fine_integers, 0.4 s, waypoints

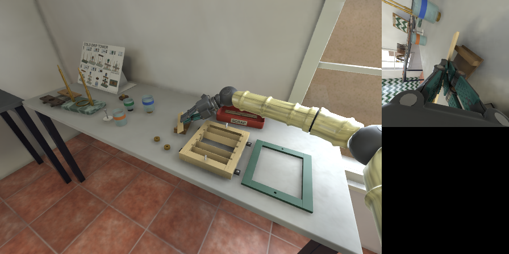R 804 186 44, -16 83 -53, 10 -52 -85, 5. Base. Camera 136 17 501, 79 16 -59, 20 -98 0
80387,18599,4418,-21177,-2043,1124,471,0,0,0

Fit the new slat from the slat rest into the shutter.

80222,18209,6583,-21230,-2379,1178,0,0,0,-1
